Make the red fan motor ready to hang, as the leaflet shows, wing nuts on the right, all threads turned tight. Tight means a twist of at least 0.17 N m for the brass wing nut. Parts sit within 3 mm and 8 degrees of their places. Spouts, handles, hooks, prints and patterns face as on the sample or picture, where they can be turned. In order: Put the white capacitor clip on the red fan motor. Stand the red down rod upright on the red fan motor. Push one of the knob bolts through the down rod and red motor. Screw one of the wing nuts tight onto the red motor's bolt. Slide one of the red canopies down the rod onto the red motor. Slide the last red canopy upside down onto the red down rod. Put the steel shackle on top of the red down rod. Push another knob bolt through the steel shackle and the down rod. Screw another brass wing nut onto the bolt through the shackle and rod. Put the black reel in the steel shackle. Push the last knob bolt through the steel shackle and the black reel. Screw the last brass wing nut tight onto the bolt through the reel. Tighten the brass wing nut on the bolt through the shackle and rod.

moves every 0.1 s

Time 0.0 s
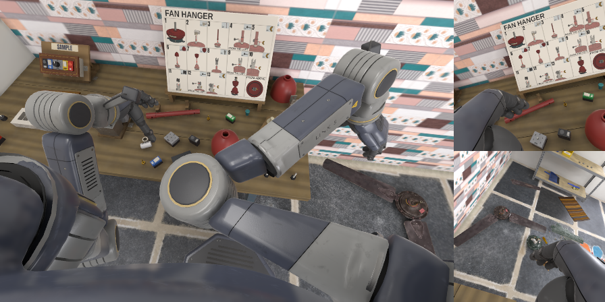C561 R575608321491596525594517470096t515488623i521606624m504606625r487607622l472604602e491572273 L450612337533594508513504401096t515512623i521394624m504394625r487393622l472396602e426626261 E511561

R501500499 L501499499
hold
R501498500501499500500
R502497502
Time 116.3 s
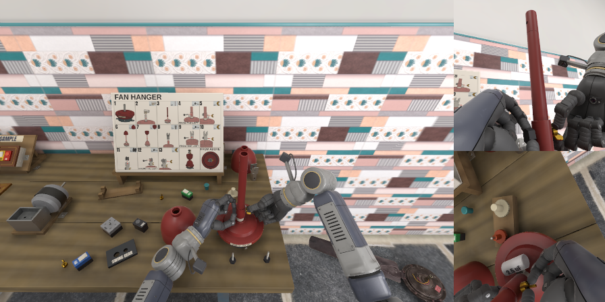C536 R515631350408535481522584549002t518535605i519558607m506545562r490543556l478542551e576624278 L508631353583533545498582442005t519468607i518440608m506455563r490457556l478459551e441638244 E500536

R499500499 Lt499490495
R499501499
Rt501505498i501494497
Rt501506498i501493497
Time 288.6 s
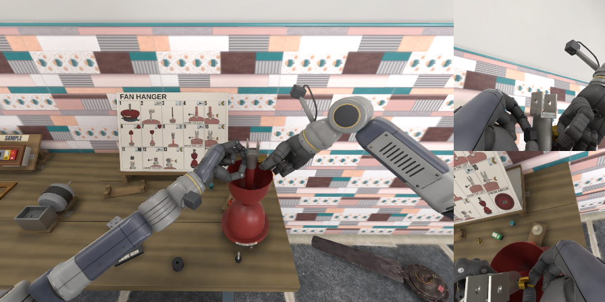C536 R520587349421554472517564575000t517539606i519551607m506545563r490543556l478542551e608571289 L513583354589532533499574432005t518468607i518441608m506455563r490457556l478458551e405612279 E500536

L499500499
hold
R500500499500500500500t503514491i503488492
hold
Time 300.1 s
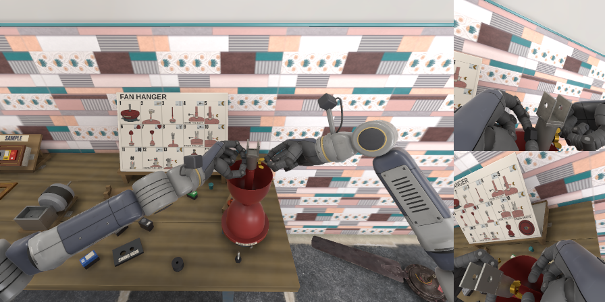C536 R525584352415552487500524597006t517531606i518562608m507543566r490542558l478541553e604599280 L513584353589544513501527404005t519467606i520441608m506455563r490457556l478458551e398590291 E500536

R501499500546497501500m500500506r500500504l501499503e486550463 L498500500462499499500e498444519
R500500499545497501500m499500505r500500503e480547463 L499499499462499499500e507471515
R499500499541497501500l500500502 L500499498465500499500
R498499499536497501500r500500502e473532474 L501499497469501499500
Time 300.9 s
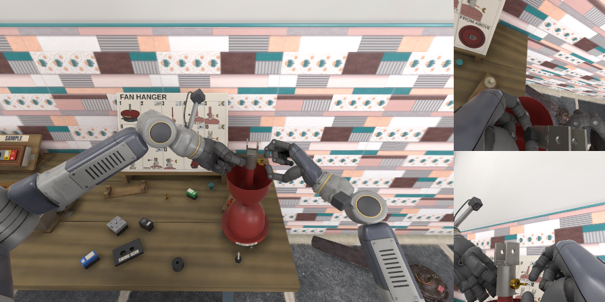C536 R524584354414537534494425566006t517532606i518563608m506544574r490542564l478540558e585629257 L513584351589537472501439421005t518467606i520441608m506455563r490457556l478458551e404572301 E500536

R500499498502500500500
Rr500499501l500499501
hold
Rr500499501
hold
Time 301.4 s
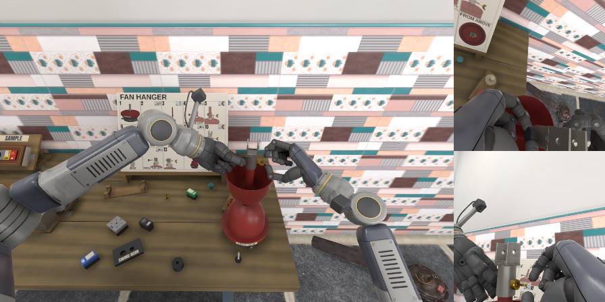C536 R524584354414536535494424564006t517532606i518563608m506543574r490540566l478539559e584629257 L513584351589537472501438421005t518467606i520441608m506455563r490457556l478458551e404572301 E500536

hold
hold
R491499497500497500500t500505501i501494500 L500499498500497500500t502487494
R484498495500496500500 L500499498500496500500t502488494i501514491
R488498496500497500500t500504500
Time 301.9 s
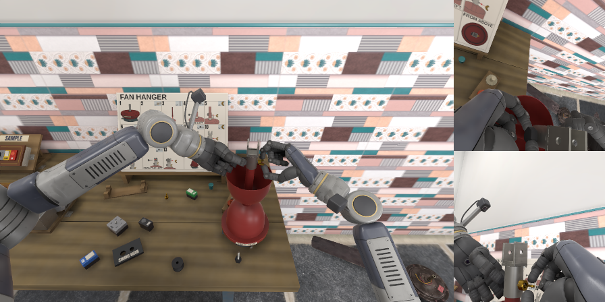C536 R520583353412536532492424564001t517535607i518559608m506543574r490540566l478539559e584629259 L513584351590537475503438421005t519467606i520441608m506455563r490457556l478458551e404571301 E500536

R496499498498499499500t500500499i500499500e506496504 L499499499502499500500t502489495i501513492
R498500499487501499500t501501498i501496497m500500499r500500499e519488507 L500500499511499500500t502490496i503512493
R499500499475502499500m500500497r500500498l501501498 L501500499521500501500
R499499498469502498500i501495498r500500497e525477520 L501500499526500502500t501491497e490500492
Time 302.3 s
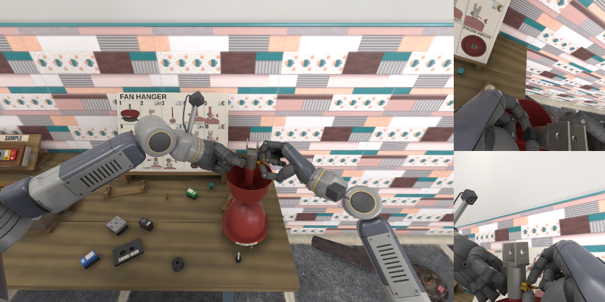C536 R520584353413543525492438578002t517534606i519558607m506543573r490540565l479539559e591624261 L513584351590540482504452412005t519467606i521441608m506455563r490457556l478458551e401572299 E500536

R499499499463502498500t501503499m500500497l501501498e520472529 L500500500531500502500
R499500500458503498500t502504499m500500498r500501498l500500498 L500499500535500502500i499512492
R499500500455504497500t502504498m500500498r500501498l500500498 L501499499537500502500
R499499500455504497500t502506498i501494498m500500498r500501498 L501499499537500502500
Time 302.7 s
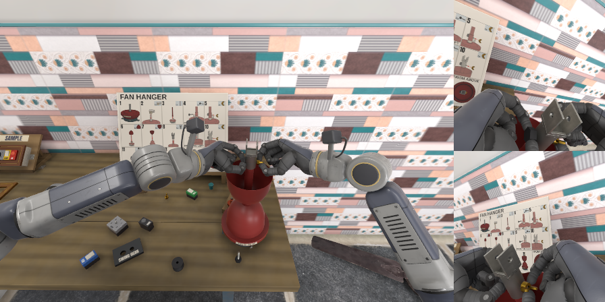C536 R520584352414552502493485599001t517534606i519557608m506543570r490541563l479540557e600609276 L513584353588547501505495400005t519467606i520441608m506455563r490457556l478458551e397578295 E500536

R499499499454503497500e508450539 L501499499538500502500
R499499499453503497500i501493496m500501498r500501498l500501498 L501499499539500502500
R498499499453503497500t502507497i500492495m500501498r500501498e491456535 L501498499539499501500
R498499499454503497500i501492495m500500497r500501497l500501498e487458531 L501498499539499501500
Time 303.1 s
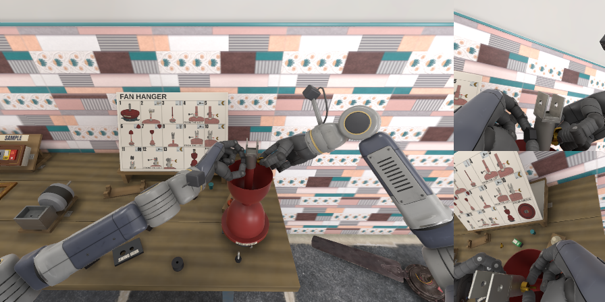C536 R520584351416545471499553585001t516535606i519557608m506544568r490542560l479540555e601589291 L513583354587540527503550414005t519468606i518441608m506455563r490457556l478458551e402605284 E500536

R499498499469502498500m500500497l500501498 L501500499526500501500
R499498498488500499500t503508496i502491495m500500497r500501498 L501501499510500501500
Rr499501498l500501498
Ri501492495m500501498
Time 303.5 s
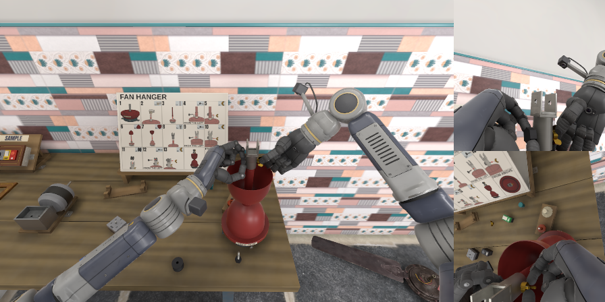C536 R520584351416534458503580560001t517535606i519557608m506544564r490543558l478541552e598582296 L513583354587531538503575433005t520468606i518441608m506455563r490457556l478458551e408616277 E500536

R498499499t502508497
Rt502505498i501495497 Lt500488494i503514491
R499499499t501501500i501499500m500499501 Lt500486493i503515490
R502499499507499501500t500499500i500501500r500500501l500500501 L501500499494500499500
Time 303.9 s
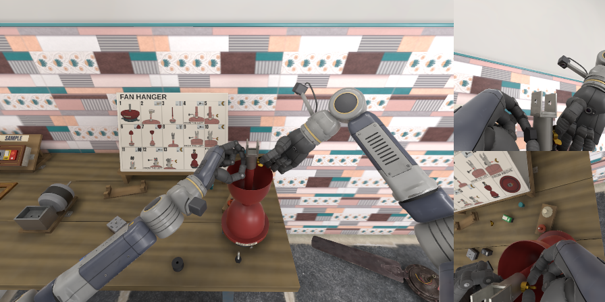C536 R520584351416534458503580560001t517535606i519557608m506545563r489543557l478542551e598582296 L513583354587531539503575433005t520468606i518441608m506455563r490457556l478458551e408616277 E500536

R509500500528498502500t500497501i500503500 L501500499476500498500
R513500500547497503500t500496500i500504500e521534465 L500501499460500498500
R511499499551496503500t500498500i500504500m500500502r500499501l500499501e515542460 L500501499457500499500
R506499498548497503500i499503500m500499506r500500502l501498503e502547462 L500501499460499499500
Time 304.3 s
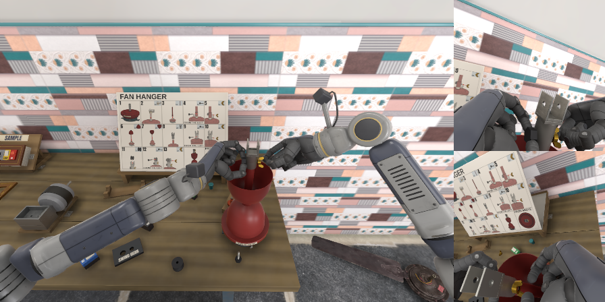C536 R524584352416548476498542591006t517531606i519560608m506544564r490543558l478542552e605595283 L513584353588541523504542409005t519468606i520441608m506455563r490457556l478458551e399592290 E500536

R503499499546497503500m500500506r501497504l501498505e491550463 L499501499462499499500
R500499499544497503500m500500506r500499503 L498500500462500498500e501455514
R499499499543497503500m500500505l501499504 L499499499464500498500e509489511
R498500500539497502500r500500502 L501499497467501498500
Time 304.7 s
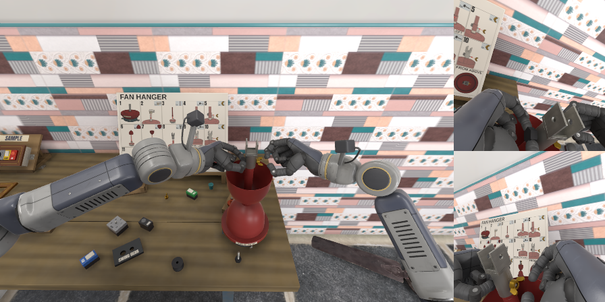C536 R525584353414551507493474596006t517532606i518563608m506544571r490541561l478540557e597617267 L512584353589546498506485401005t519468606i520441608m506455563r490457556l478458551e399574297 E500536

R497500500536498502500m500500502r500500502 L501499497470501498500
R496500499534498502500r500500502l500500501 L500499498472500498500
R497500499527499501500r500500502 L500499497477500498500
R498500499514500500500m500500501r500500502
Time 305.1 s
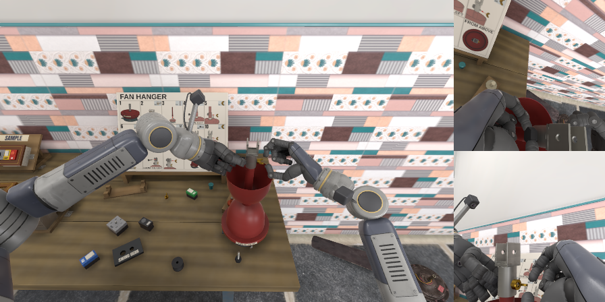C536 R524583354412537531492426567006t517532606i518563608m506543574r490541564l478539559e584629260 L513584351590537477504440420005t519468606i520441608m506455563r490457556l478458551e404573301 E500536

R499500499 L500499499498500500500
Rr500499501
R500499499500499500500r500499501
hold
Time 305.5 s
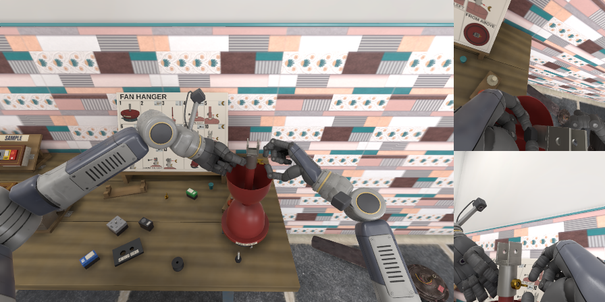C536 R524583354412536532492424564006t517532606i518563608m506543574r490540566l478539559e583629260 L513584351590536476504439421005t519468606i520441608m506455563r490457556l478458551e404573301 E500536

hold
R491499496t500503501i500496500
R485498494t501505501i501494500 Lt502487494i501514491
R489498495 Lt502488495
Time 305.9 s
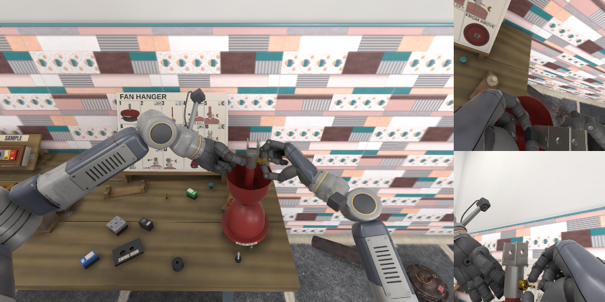C536 R520583353412536531491424564003t517534607i518560608m506543574r490540566l478539559e582629260 L513584351590537476504439421005t519468606i520441608m506455563r490457556l478458551e404573301 E500536

R496499498498500500500t500503500i500499500e505497502 L500499498502500500500t502489495i501513492
R499500499486501499500t500499498i500497498 L501499499511500501500
R499500499474502498500t501504497i501493496m500500497r500501498l501500498 L501500499521500501500t501490496
R499499499468502498500t502508495i502489494r500500497e523477522 L501500499528500501500
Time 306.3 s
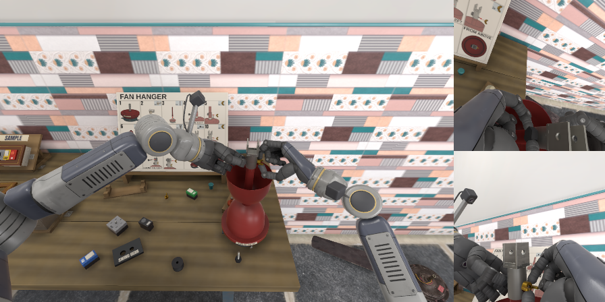C536 R519583353413543524491438578002t517534606i518558608m506543574r490540566l478539559e589625262 L513584351590541483505452412005t519468606i522441608m506455563r490457556l478458551e402574299 E500536

R499499499461502498500t502510495m500500497l501501497 L500499500533500502500i499512492
R499500499455503498500t502510495i502489494m500500497r500500497 L500499500537500503500
R500500500453504497500m500500497r500500497l501500498 L500499499539500502500t502491496
R500500500453504497500m500500497l500500498 L500499499539500502500
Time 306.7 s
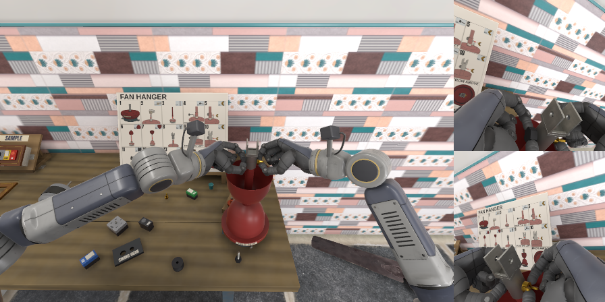C536 R519584352415552500493489599001t516535606i518558608m506543570r490540562l479540556e598609277 L513584353588547503505498400005t519468606i522441608m506455563r490457556l478458551e398583294 E500536

R499499500453504497500m500500497r500500497l500500498 L501499499539500502500
R499499499453503497500 L501498499540500502500
R499499499453503497500m500500497r500501497l500501498e494455532 L501498499540500502500
R499498499458503498500 L501499499536500502500
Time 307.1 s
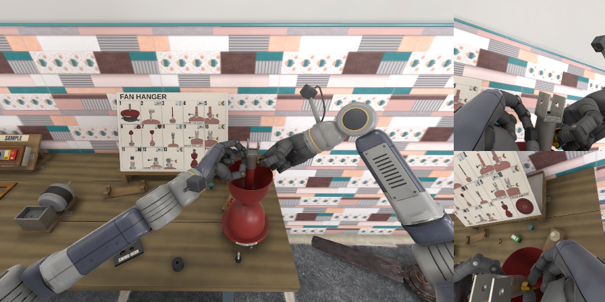C536 R520584351416542465500565576000t516535605i518557608m507543566r490540559l479540554e598589293 L513583354587537532504560420005t519468606i521441608m506455563r490457556l478458551e404609282 E500536

R499498499475502499500t503509496i502491494m500500497r500501498l500501498 L501500498521500502500
Rt503508497i502491495m500501498l500501498 L500500498507499501500
Rr500501499
Rm500501499 L501500499
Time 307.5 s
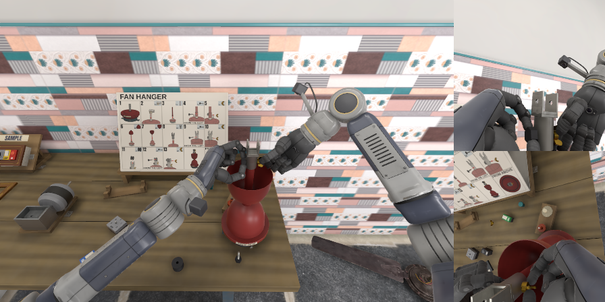C536 R520583350416534458503580560001t516535606i519557608m507544564r490541557l478541551e596585296 L512583354587531539503574433005t520468607i521441608m506455563r490457556l478458551e409617276 E500536

Rt503507497i501492495m500501499r499501499
Rt502504499i501496498 Lt501487494i500515491
R499499500t500501500i501500500m500499500r500499500 Lt501486493
R504499500514499501500t500498500i500502500m500499501e508506491 L501500500489500499500
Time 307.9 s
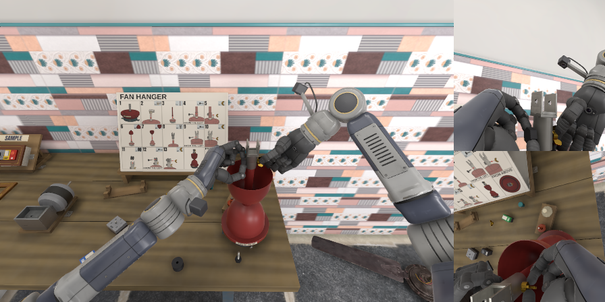C536 R520583351416534458503580560001t517535606i519557609m507545563r490542556l478542551e596585297 L513583354587531539503575433005t520468606i518441608m506455563r490457556l478458551e409618276 E500536

R511500500537497503500t499496501i499503500e519525473 L500500501469500498500e474449533
R514501500551496504500t499496500i499503499e518542461 L500501499457500498500
R510499499552496503500t500499500i499504500m500500503r500500502l500499502e507549460 L500501498456500498500
R505499499549497503500t501500500m500500506r500499506l500499503e495551461 L499501499458500498500
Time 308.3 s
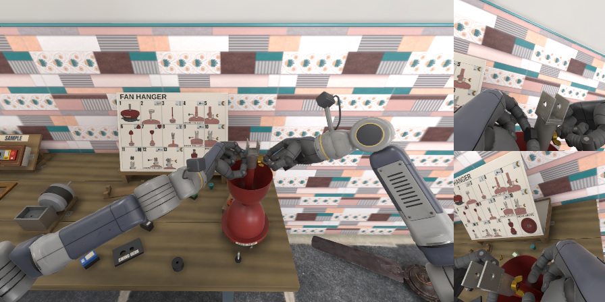C536 R524584352416551483496526597006t516531606i518561608m507544564r490541557l478541551e602600282 L513584353588544517505528404005t520468606i518441608m506455563r490457556l478458551e399591291 E500536

R501499499548497503500i500501500m500500506l501497504e485552461 L498500500460500498500e497446519
R499500499547497503500m500500506l501499505 L499499499461500498500e511482515
R498500499543497503500m500500505r500500502 L500499497464500498500e517499514
R497500499538497503500r500500502l500500503 L501500497468501498500
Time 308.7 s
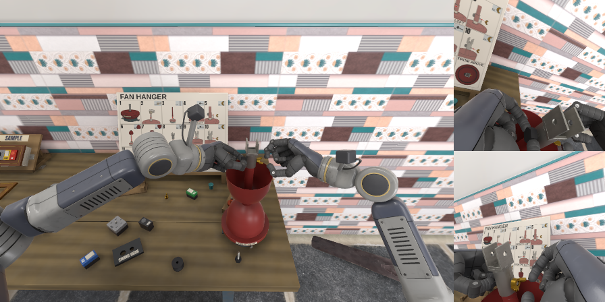C536 R525584353414548515492457590006t517532606i518562608m507544572r490540563l479539557e593621266 L513584352589544491506470405005t520468606i518441608m506455563r490457556l478458551e401579298 E500536

R496500500536498502500r500500502 L500499498470501498500
R496500500530498502500t501500500m500500501r500500502l500500502 L500499497475501498500
R498500499517499501500 L500499498486500499500
Rr500500501
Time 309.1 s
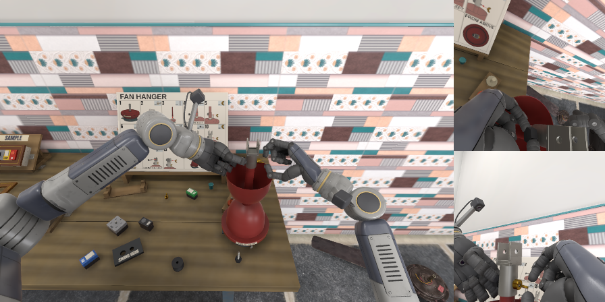C536 R523583354412536531492424565006t517532606i518562608m507544574r490540565l479539559e581630260 L513584351590536476504439421005t520468606i518441608m506455563r490457556l478458551e406577301 E500536

hold
hold
hold
Lt499486493
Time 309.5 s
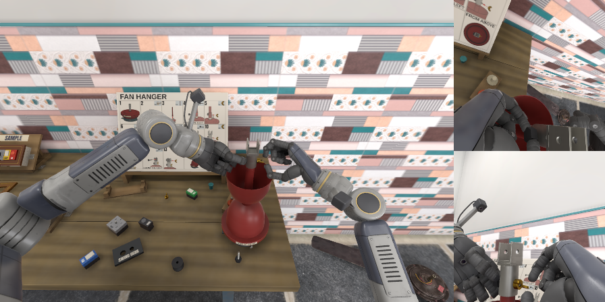C536 R523583354412536531492424564006t518532606i518562608m507543574r490540565l479539559e581630260 L513584351590536476504438421005t520468606i518441608m506455563r490457556l478458551e406577301 E500536

hold
Rt500501500i500498499
R494499498500501500500t500505500i501495499 L500499498500501500500t500488494i503514492
R486498498500502500500 L500499499500503500500
